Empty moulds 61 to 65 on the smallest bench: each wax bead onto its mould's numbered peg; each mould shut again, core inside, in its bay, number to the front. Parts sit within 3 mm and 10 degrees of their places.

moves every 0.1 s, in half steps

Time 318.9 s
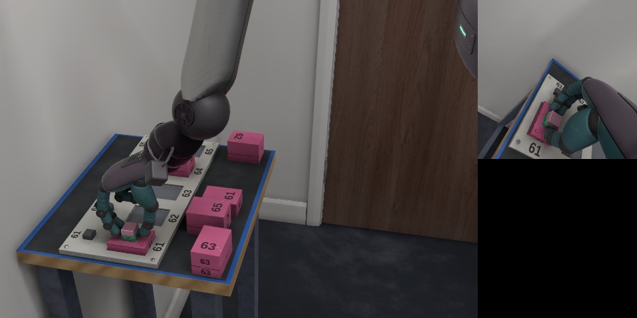C532 R457634417498600501403497522029t515525624i524568625m506568625r490540566l478539560e509499428

R500510502
R498504502t500505500i500495500m500495500
Rt500504500i500495500m500495500
Rt500505500i500495500m500495500
Rt500502500i500499500m500499500
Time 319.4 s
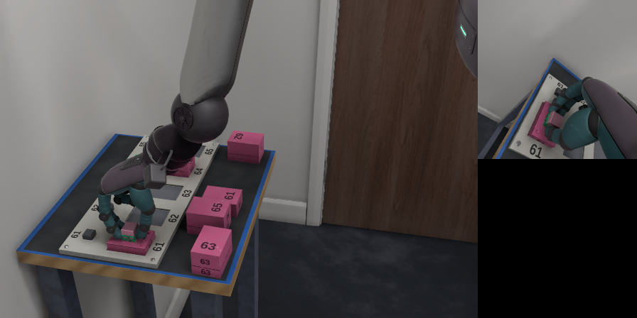C532 R457635417497600501403497522018t515528625i524562626m506562626r490540566l478539560e508500428

Rt501507498i499498499m500498498r500500499l501500499
Rt501511496i499496498m500496497r500500497l501500497
Rt501510497
Rt501510498i500495499m500495499r500500497l501500497
Rr500500497l501500497
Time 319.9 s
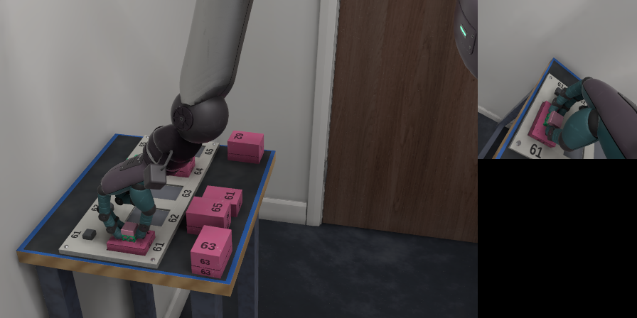C532 R457635417497600501403497522017t515530624i524562625m507562625r490540563l479539556e508500428

Rr500500497
hold
R502496500m499495498r500500497l500500498
R502488500
R502476502
R502460502r500501498l500501498
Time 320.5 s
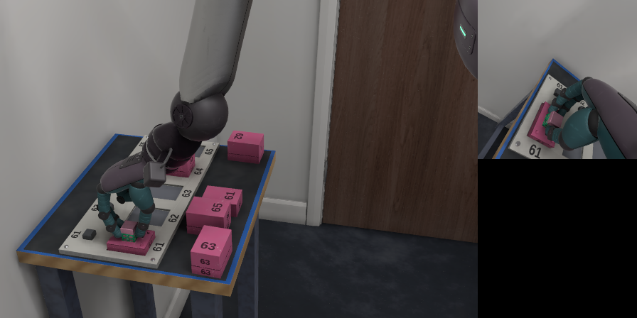C532 R457633417497600501403497522017t515530625i524561626m506562626r491540559l479539553e509499428

R494456504
R478460506
R454478511r499501499l500501499
R426498517
R418512518
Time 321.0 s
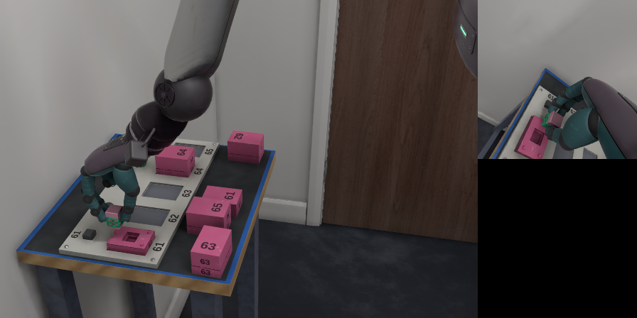C532 R450627419497600501403497522017t515530625i524561626m506562626r490541557l479541551e510495425

R430520517r500502499l500501500
R454518509
R478510506500500502500
hold
R500500502
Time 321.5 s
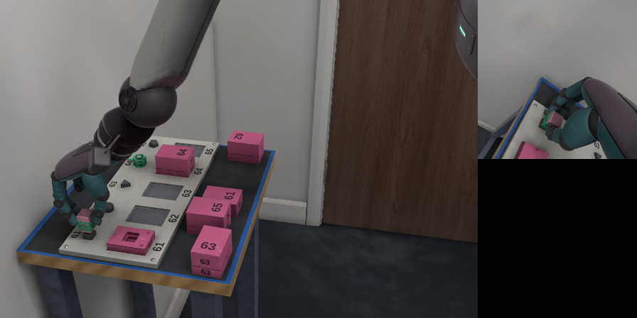C532 R439631421497600501402497522017t515530625i524561626m506562626r490543556l478542551e508501422

hold
hold
hold
R502500502500498500500
R504504502
R504508502
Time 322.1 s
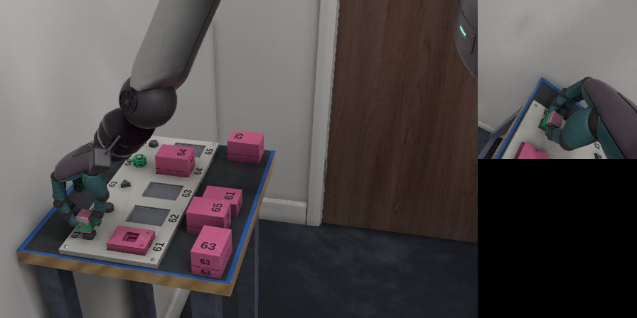C532 R439631421497600501402497521017t515530625i524561626m506562626r490543556l478542551e508501422

R502510502
R502512502
R502512502
R504512502
R502512502
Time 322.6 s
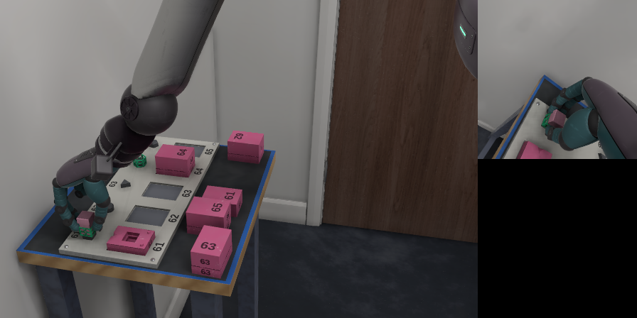C532 R439634421497600501402497521017t515530625i524561626m506562626r490543556l478542551e507504423

R502512502
R502510502
hold
R504502500
hold
hold
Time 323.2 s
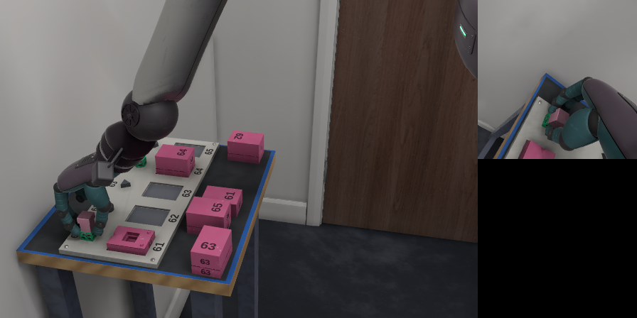C532 R439636421497600501402497521017t515530625i524562626m506562626r490543556l478542551e507506423

R502500502
R502500502
Rt500507498i499496499m500497499
R504500502t500503500i500499500m500499500
R506500500t500499500i500501500m500501500
Rt500497500i500503500m500503500
R506496500t500495500i500505500m500505500
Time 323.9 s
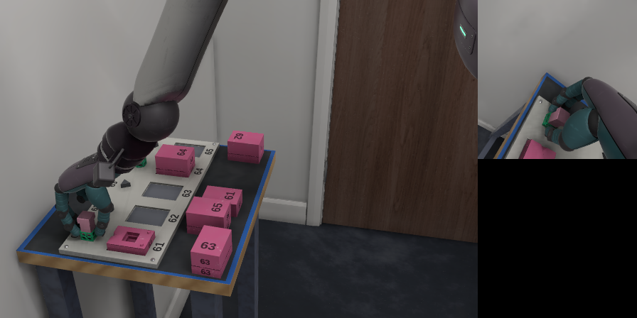C532 R440636421497600501402497521022t515528625i524564626m506564626r490543556l478542551e507506423

R502484502t500492499i500510499m500510499r500498504l500498504
R498468502500502502500t500495499i500508499m500507499r500499504l500499503
R498464504t500498500i500504500r500498507l501498505
R498468502498504500500t500506500i499496500m500496500r500499507l501498506
hold
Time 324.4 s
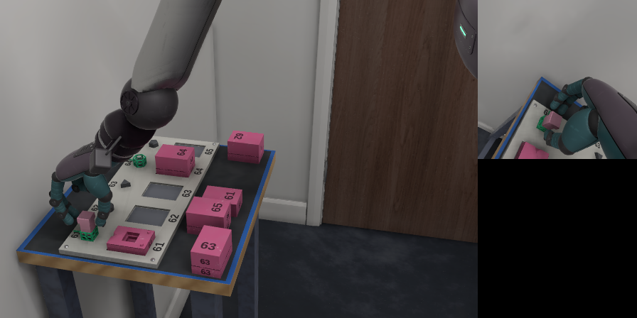C532 R439631421497600501403497523030t515525624i524570625m506570625r490540565l479539558e508502422

Rt500506500i500495500m500496500
R502498500500500500500t500504500i500496500m500495500
Rt500504500i500496500
Rt500504500i500495500m500495500
Rt500504500i500495500m500495500
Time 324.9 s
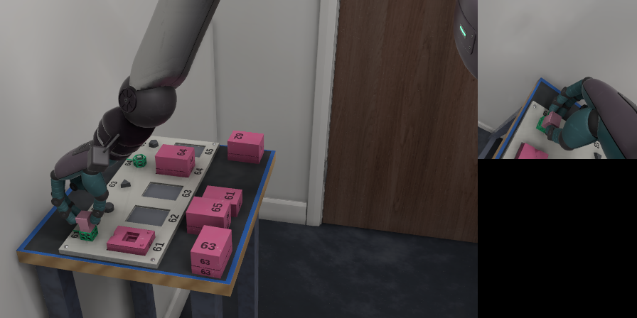C532 R439631421497600500403497523018t515530625i524563626m506563625r490540566l479539559e508501422

Rt500501500i500499500m500499500
Rt500505498i500499499m500499499
Rt501510497i499497499m500498499r500500497l500501498
Rt501512496i499495498m500495498l501500497
R502498502r500500497l501500497
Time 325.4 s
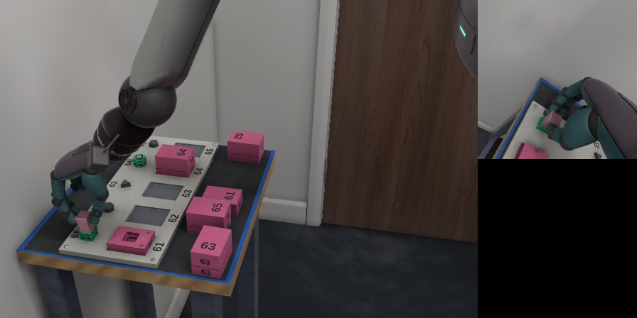C532 R439631421497600500403497523016t515532624i524563625m507563625r490540563l479539557e508501422

Ri499494498r500500497l501501497
R502494502m499494498r500500497l501500497
R502488502r500500497l500500498
R504482502r500500497l500500498
R506480500
